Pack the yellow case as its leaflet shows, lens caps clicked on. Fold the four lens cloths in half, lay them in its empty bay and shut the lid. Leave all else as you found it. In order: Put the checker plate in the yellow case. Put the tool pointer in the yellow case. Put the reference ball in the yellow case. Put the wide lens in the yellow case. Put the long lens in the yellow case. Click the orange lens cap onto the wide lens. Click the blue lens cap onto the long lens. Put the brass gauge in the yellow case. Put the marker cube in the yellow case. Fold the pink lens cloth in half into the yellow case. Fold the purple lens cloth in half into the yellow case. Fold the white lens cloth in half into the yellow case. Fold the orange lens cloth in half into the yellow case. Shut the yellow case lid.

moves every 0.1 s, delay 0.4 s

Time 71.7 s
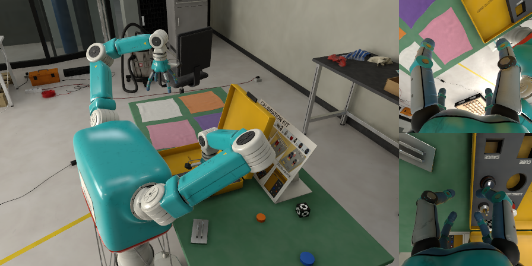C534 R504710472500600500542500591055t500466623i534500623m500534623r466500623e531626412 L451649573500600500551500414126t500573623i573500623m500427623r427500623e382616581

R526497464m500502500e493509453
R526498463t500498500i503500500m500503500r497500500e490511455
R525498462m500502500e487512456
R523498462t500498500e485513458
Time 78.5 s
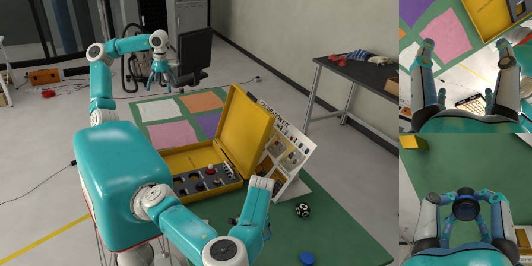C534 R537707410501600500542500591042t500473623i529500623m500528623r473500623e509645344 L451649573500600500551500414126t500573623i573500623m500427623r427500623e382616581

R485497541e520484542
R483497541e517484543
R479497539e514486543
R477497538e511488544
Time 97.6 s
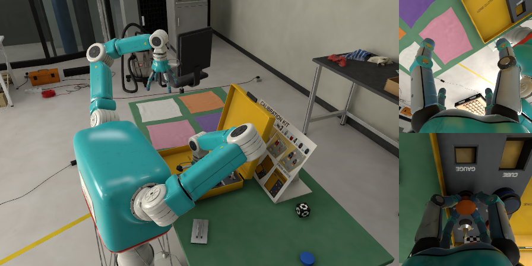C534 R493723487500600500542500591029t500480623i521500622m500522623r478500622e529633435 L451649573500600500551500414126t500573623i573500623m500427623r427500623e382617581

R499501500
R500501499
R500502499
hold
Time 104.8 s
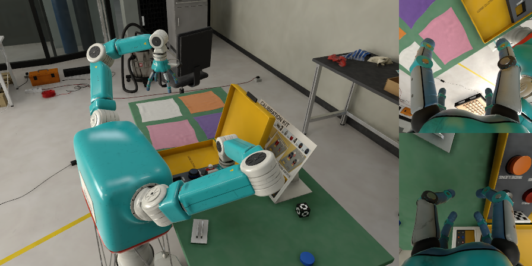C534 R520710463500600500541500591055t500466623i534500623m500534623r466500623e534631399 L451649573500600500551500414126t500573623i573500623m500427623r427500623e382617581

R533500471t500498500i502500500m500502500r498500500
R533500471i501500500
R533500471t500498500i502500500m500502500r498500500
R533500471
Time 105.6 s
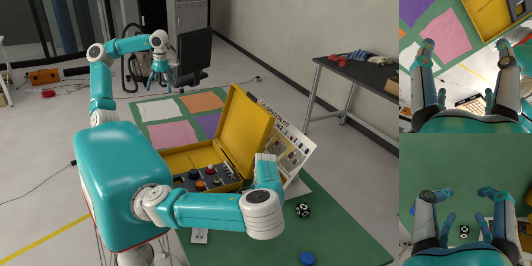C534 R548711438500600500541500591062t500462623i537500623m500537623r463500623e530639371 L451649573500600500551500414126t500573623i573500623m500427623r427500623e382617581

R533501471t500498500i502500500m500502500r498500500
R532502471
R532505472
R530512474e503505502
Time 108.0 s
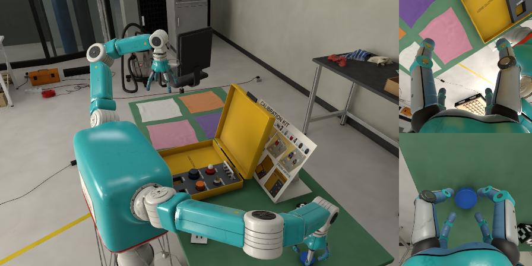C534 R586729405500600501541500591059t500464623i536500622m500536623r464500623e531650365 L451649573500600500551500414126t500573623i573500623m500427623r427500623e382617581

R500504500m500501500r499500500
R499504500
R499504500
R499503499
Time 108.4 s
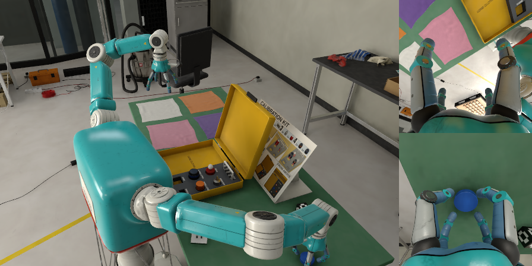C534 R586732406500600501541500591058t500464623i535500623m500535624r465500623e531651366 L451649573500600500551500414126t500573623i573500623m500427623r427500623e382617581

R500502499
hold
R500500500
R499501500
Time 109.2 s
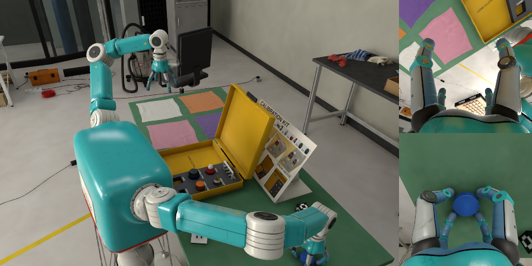C534 R586735406500600501541500591059t500464623i535500623m500536624r464500623e532652366 L451649573500600500551500414126t500573623i573500623m500427623r427500623e382617581

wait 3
Rt500502500i499500500m500499500r502500500
Rt500504499i495500499m500495499r505500499
R499498499t500508498i489500497m500489497r510500497
Rt500512497i483500495m500483495r517500495
Rt500516495i478500492m500478492r522500492
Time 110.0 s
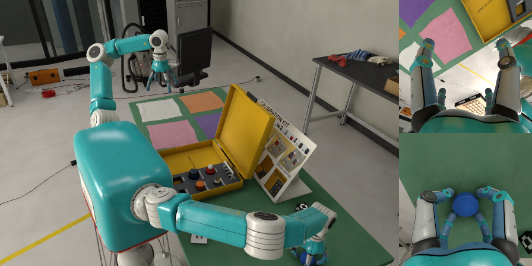C534 R586735406500600501541499591058t500464623i535500623m500536623r464500623e532652366 L451649573500600500551500414126t500573623i573500623m500427623r427500623e382617581

R500498500m500481493
hold
hold
R499492500
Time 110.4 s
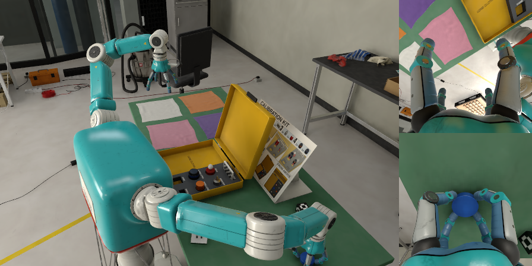C534 R586735406500600501541500591043t500471622i528500621m500527621r472500621e532652366 L451649573500600500551500414126t500573623i573500623m500427623r427500623e382617581

R499485499
R499477499
R498470499
R498462499
R496457500
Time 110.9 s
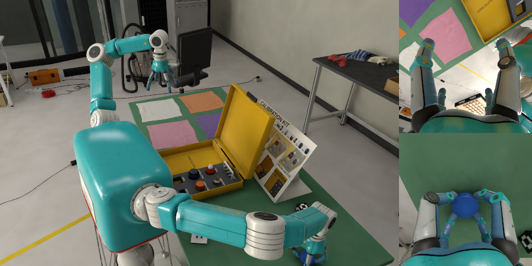C534 R586734406500600501541500591041t500472622i527500621m500527621r472500621e532652366 L451649573500600500551500414126t500573623i573500623m500427623r427500623e382617581

R489460508
R481468517
R474481525e496489501
R469493530
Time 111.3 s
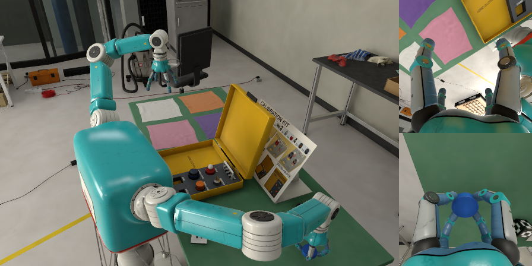C534 R585722405500600501541499591041t500472622i527500621m500527621r472500621e529648363 L451649573500600500551500414126t500573623i573500623m500427623r427500623e382617581

R466498533
R467499532
R467499532
R467499533
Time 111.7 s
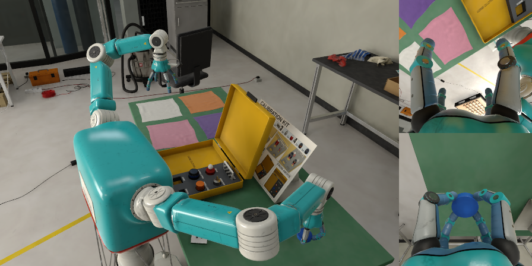C534 R578709412500600500541500591041t500472622i527500621m500527621r472500621e526644362 L451649573500600500551500414126t500573623i573500623m500427623r427500623e382617581

R467498533e506492516
R467498532e507492519
R466498532e507492521
R467499532
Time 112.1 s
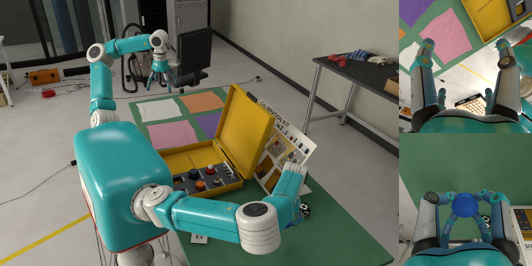C534 R564709426500600500541500591041t500472622i527500621m500527621r472500621e527642365 L451649573500600500551500414126t500573623i573500623m500427623r427500623e382617581

R467499532
R467499532
R467498532
R467498532e505491535
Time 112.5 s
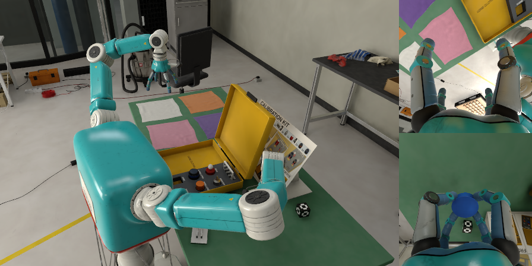C534 R550708440500600500541500591041t500472622i527500621m500527621r472500621e530638372 L451649573500600500551500414126t500573623i573500623m500427623r427500623e382617581

R467499533e503490537
R466499532e502492538
R467498532e500493539
R467498532e498493540
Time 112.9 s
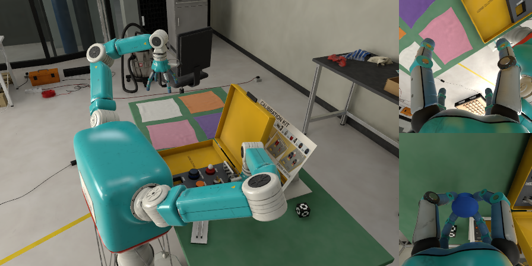C534 R538709452500600500541500591041t500472622i527500621m500527621r472500621e534636384 L451649573500600500551500414126t500573623i573500623m500427623r427500623e382617581

R466499532e496495541
R467499532e494496541
R467499532e491497542
R467498532e488496541
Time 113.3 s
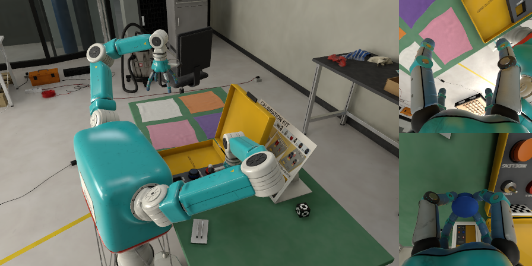C534 R523708468501600500541500591041t500472622i527500621m500527621r472500621e535632401 L451649573500600500551500414126t500573623i573500623m500427623r427500623e382617581

R467498532e486498540
R467498532e484500540
R467499532e482501539
R467500531e481502537
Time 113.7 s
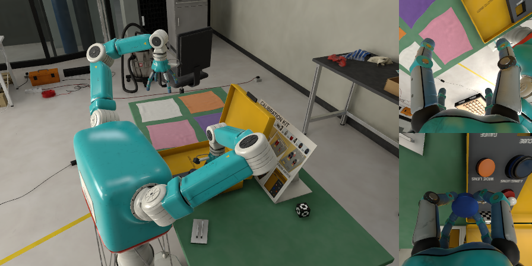C534 R509709483501600500541500591041t500472622i527500621m500527621r472500621e532630419 L451649573500600500551500414126t500573623i573500623m500427623r427500623e382617581

R473506525e484505531
R481512517e489508524
R491515509e495508514
R497514503
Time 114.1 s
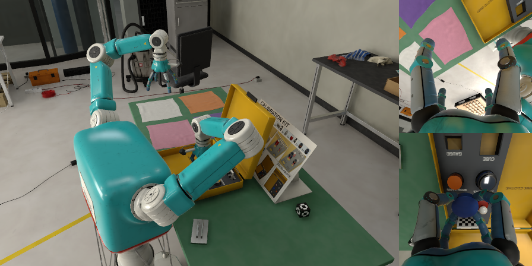C534 R497708495500600500541500591041t500472622i527500621m500527621r472500621e526629437 L451649573500600500551500414126t500573623i573500623m500427623r427500623e382617581

R500508500
hold
hold
hold
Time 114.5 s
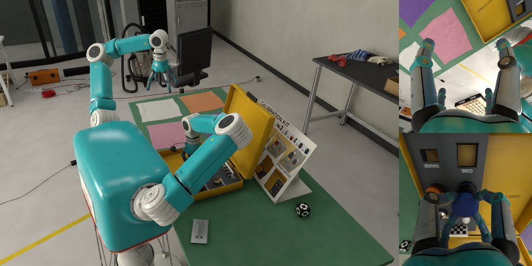C534 R487712505500600500541500591041t500472622i527500621m500527621r472500621e520632448 L451649573500600500551500414126t500573623i573500623m500427623r427500623e382617581

R499500499500500501500t500519491i473499487m500474488r527499487
R500502500500500502500t500521490i471499485m500472486r529499486
R500504500499500502500i471499485
R500504500i471499485r529499485
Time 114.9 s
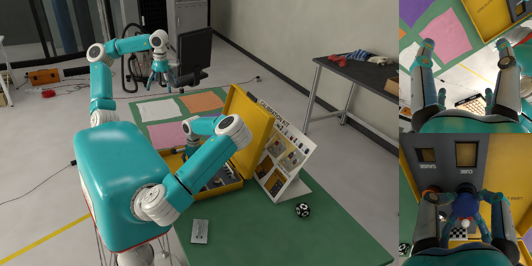C534 R487716505500600500541500591041t500472622i527500621m500527621r472500621e521633448 L451649573500600500551500414126t500573623i573500623m500427623r427500623e382617581

R499504500499500501500i471499485r529499485
R499504500
R499504499
R500504499
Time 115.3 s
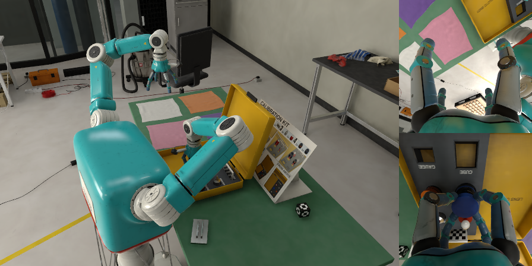C534 R487717505498600500541501591040t500473621i527500621m500526621r473500621e522634448 L451649573500600500551500414126t500573623i573500623m500427623r427500623e382617581

R500503500
R499502500
R499501500
R500501499
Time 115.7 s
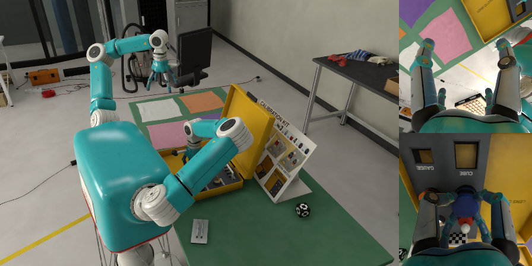C534 R487719505497600499541502591040t500473621i527500621m500526621r473500621e522636449 L451649573500600500551500414126t500573623i573500623m500427623r427500623e382617581

R500501499
R499501499
R499501500
R499501500
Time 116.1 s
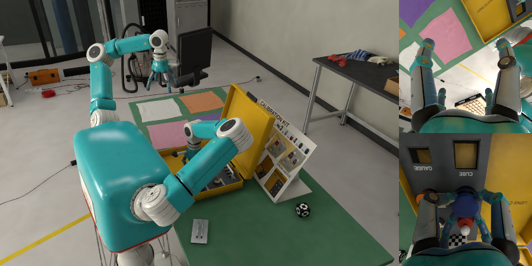C534 R486721506497600499541502591040t500473621i527500621m500526621r473500621e522637449 L451649573500600500551500414126t500573623i573500623m500427623r427500623e382617581

R500501499
R500501499
R500501499
R499501500
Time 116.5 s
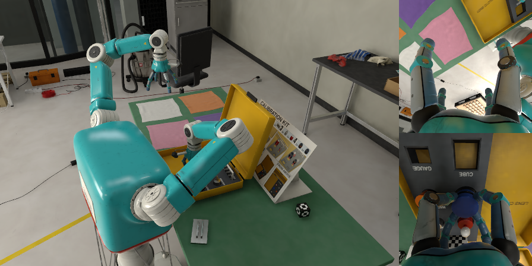C534 R487721505497600499541502591040t500473621i527500621m500526621r473500621e522637450 L451649573500600500551500414126t500573623i573500623m500427623r427500623e382617581

R499501500
R499502499
hold
R500499500
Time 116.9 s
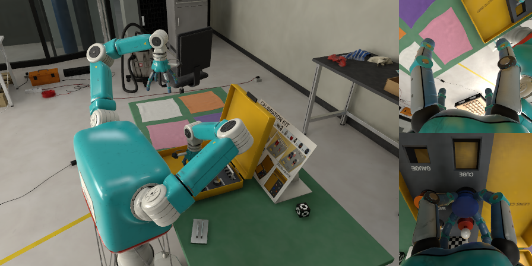C534 R487722505497600499541502591040t500473621i527500621m500526621r473500621e522638450 L451649573500600500551500414126t500573623i573500623m500427623r427500623e382617581

hold
R499499500
hold
hold
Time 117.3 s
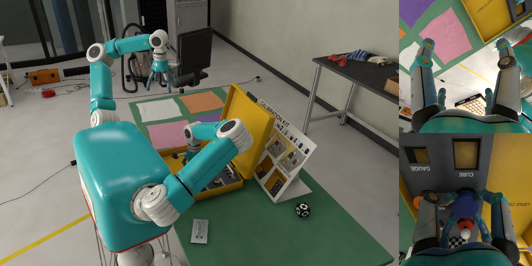C534 R487723505497600499541502591040t500473621i527500621m500526621r473500621e522638450 L451649573500600500551500414126t500573623i573500623m500427623r427500623e382617581

hold
R499500499
R499502499
R500504499
R500505499
hold
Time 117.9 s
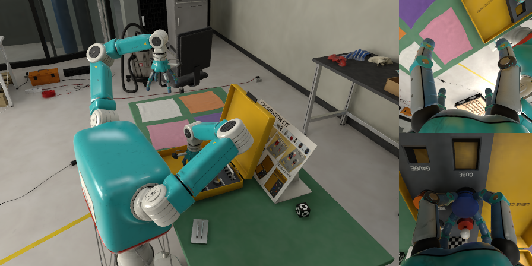C534 R487723506497600499541502591040t500473621i527500621m500526621r473500621e522638450 L451649573500600500551500414126t500573623i573500623m500427623r427500623e382617581

R499504499
R499505499
hold
hold
R499506499
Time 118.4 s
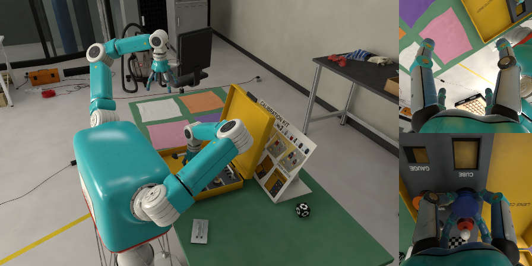C534 R487723506497600499541502591040t500473621i527500621m500526621r473500621e522638450 L451649573500600500551500414126t500573623i573500623m500427623r427500623e382617581

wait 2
R500500499
R499500499
R499499499
R499496499
hold
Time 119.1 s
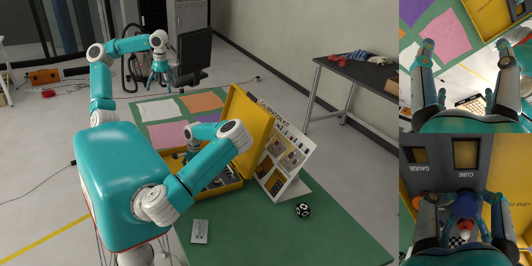C534 R487723506498600499541502591040t500473621i527500621m500526621r473500621e522638450 L451649573500600500551500414126t500573623i573500623m500427623r427500623e382617581

hold
hold
hold
R500499499t500515494i477500490m500478491r523500491
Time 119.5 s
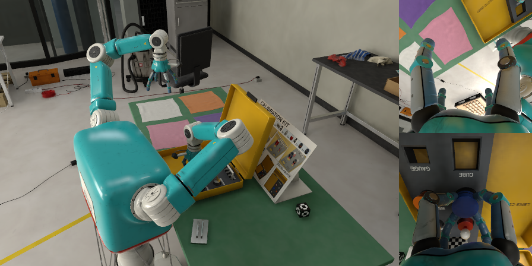C534 R487723506497600499541502591040t500473621i527500621m500526621r473500621e522638450 L451649573500600500551500414126t500573623i573500623m500427623r427500623e382617581

Rt500505499i492500498m500492498r508500498
R499499499t500499500i501500500m500501500r499500500
Rt500498500i502500500m500502500r498500500
Rt500497500i502500500m500503500r498500500
Ri502500500r498500500
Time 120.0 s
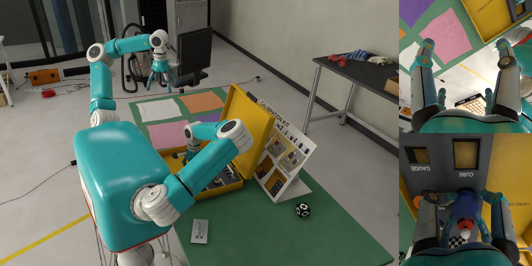C534 R487723505497600499541502591041t500472621i527500621m500527621r473500621e522638450 L451649573500600500551500414126t500573623i573500623m500427623r427500623e382617581

hold
hold
Rt500499500i502500500m500502500r498500500
Rt500498501i503500501m500503501r497500501
Rt500497501i504500501m500504501r497500501
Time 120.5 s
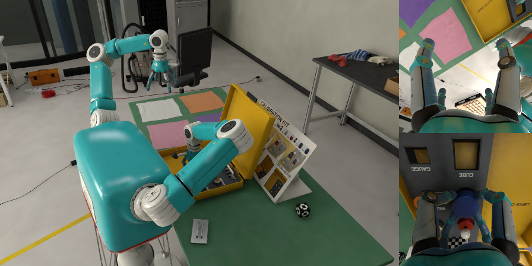C534 R486723505497600499541502591048t500469622i531500622m500530622r469500622e522638450 L451649573500600500551500414126t500573623i573500623m500427623r427500623e382617581

Rt500497501r497500501
Rm500503501
hold
Ri501500500
R500498500
R500492500r499500500
R499486499501500499500
R499478499
R501472497501500499500
R508472487501501499500
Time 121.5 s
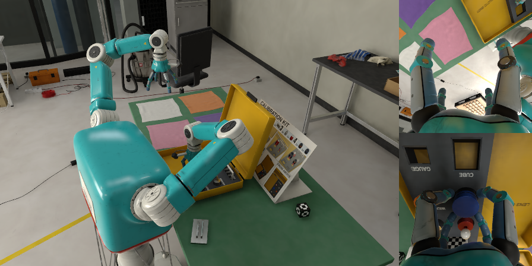C534 R487722505497600499541502591057t500465623i535500623m500535623r465500623e522638450 L451649573500600500551500414126t500573623i573500623m500427623r427500623e382617581

R516476476500503498500e508482472
R522485468500504499500e512486465
R524493466500505500500e515492462
R525499464500505500500e516497461
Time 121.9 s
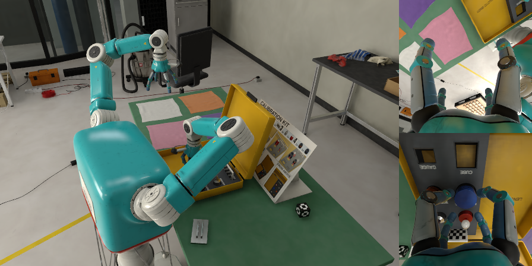C534 R487714505498600500541501591057t500465623i535500623m500535623r464500623e522634447 L451649573500600500551500414126t500573623i573500623m500427623r427500623e382617581

R525501463499505500500e515500461
R525501464499505500500e513501459
R526500464500505500500e510501458
R525500464500505500500
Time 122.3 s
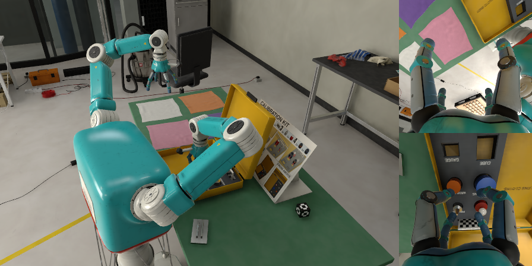C534 R494708495500600501545499589057t500465623i535500623m500535623r464500623e527628432 L451649573500600500551500414126t500573623i573500623m500427623r427500623e382617581

R525500464500505500500
R525501464499504500500
R525500463499504500500
R524500463500505499500
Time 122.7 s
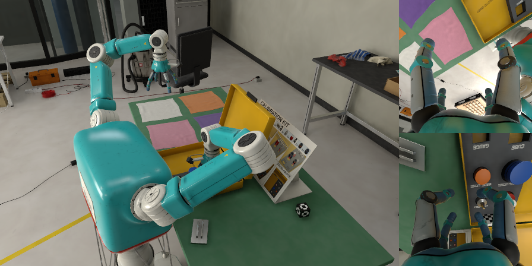C534 R506708477500600501553500585057t500465623i535500623m500535623r464500623e532628414 L451649573500600500551500414126t500573623i573500623m500427623r427500623e382617581

R523500462500505499500e493505456
R521500462499506500500
R519500461500506500500t500501500m500498500r501500500
R517500459500507500500t500501500m500499500
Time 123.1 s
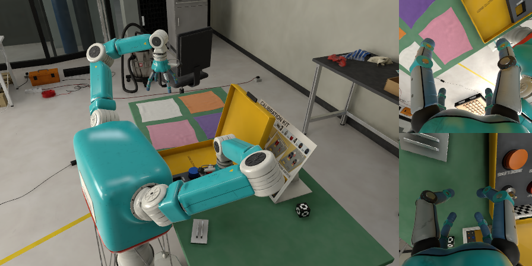C534 R517709461499600500558500581057t500465623i535500623m500535623r464500623e534631395 L451649573500600500551500414126t500573623i573500623m500427623r427500623e382617581

R515500458499508500500m500498500
R513500458499508500500i499500500m500499500r501500500
R512500458500508500500i500500501
R512500458500508500500i498500500r501500500
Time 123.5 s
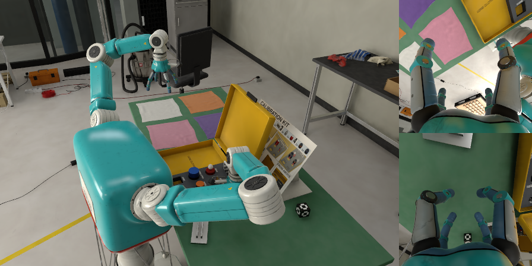C534 R526710445500600501565499576057t500465623i535500623m500535623r464500623e530634375 L451649573500600500551500414126t500573623i573500623m500427623r427500623e382617581

R512500458499508499500i499500500m500499500
R511500457499509499500t500504499i494500499m500493499r506500499
R508500456500509500500t500501500i498500500m500499500r502500500
R503501456500508500500t500504499i495500499m500495498r505500499
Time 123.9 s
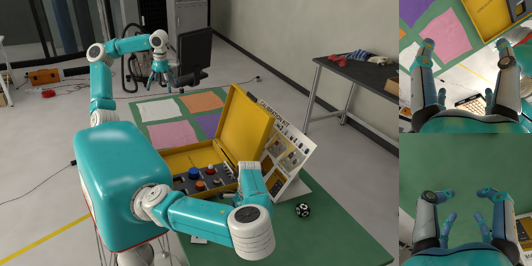C534 R532710429500600500572500569055t500466623i535500623m500534623r465500623e520640357 L451649573500600500551500414126t500573623i573500623m500427623r427500623e382617581

R497501457499508500500t500499500i501500500m500502500r499500500e464520473
R491501458499508500500
R486501459500507500500r498500501
R482502459500507500500
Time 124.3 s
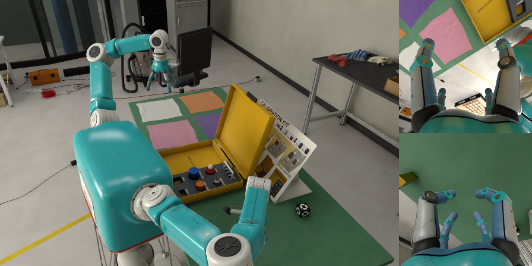C534 R537711408500600501582499558049t500468623i532500623m500530623r469500623e507647342 L451649573500600500551500414126t500573623i573500623m500427623r427500623e382617581

R480502461500508500500
R481503467499507500500e460517491
R484504474499504500500
R489506483
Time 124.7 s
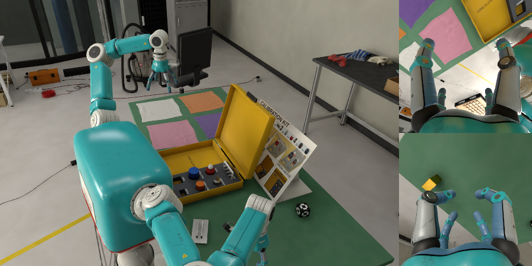C534 R534712392500600501587500549051t500468623i532500623m500531623r468500622e490656332 L451649573500600500551500414126t500573623i573500623m500427623r427500623e382617581

R492507490
R496504496e492497499
R498501499
hold
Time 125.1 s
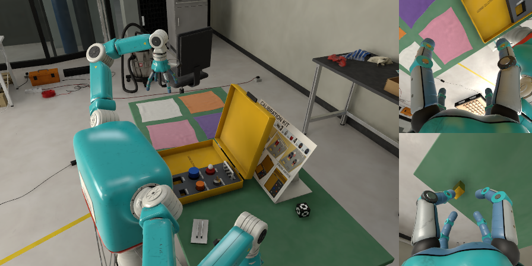C534 R525713376501600500592499540052t500467623i532500623m500532623r468500623e471663327 L451649573500600500551500414126t500573623i573500623m500427623r427500623e382617581

hold
hold
hold
R500501499
